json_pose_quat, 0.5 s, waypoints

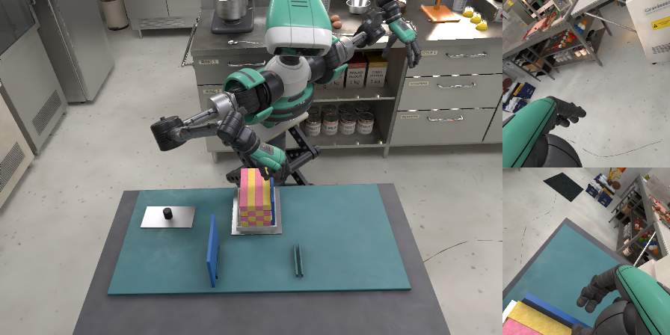R 401 -388 161, -2 3 -100, 71 71 1, 21, tips 15 29 124, 23 64 125, 7 65 125, -10 41 65, -22 40 57. L 337 312 249, 0 0 -100, -100 0 0, 96, tips 15 12 123, 21 -106 124, 4 -106 125, -13 -107 122, -28 -104 102. Base. Camera 1005 -956 933, -58 47 -66, 66 75 -5
{"right": {"position": [0.401, -0.388, 0.161], "rotation": [0.015, -0.383, -0.924, -0.009], "gripper": 0.021, "thumb": [0.015, 0.029, 0.124], "index": [0.023, 0.064, 0.125], "middle": [0.007, 0.065, 0.125], "ring": [-0.010, 0.041, 0.065], "little": [-0.022, 0.040, 0.057]}, "left": {"position": [0.337, 0.312, 0.249], "rotation": [0.000, 0.707, -0.707, 0.000], "gripper": 0.096, "thumb": [0.015, 0.012, 0.123], "index": [0.021, -0.106, 0.124], "middle": [0.004, -0.106, 0.125], "ring": [-0.013, -0.107, 0.122], "little": [-0.028, -0.104, 0.102]}, "base": [0.000, 0.000, 0.000]}

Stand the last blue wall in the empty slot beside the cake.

{"right": {"position": [0.422, -0.573, 0.167], "rotation": [0.005, -0.367, -0.930, -0.001], "gripper": 0.024, "thumb": [0.015, 0.027, 0.124], "index": [0.023, 0.066, 0.125], "middle": [0.007, 0.067, 0.125], "ring": [-0.010, 0.041, 0.066], "little": [-0.021, 0.039, 0.060]}}
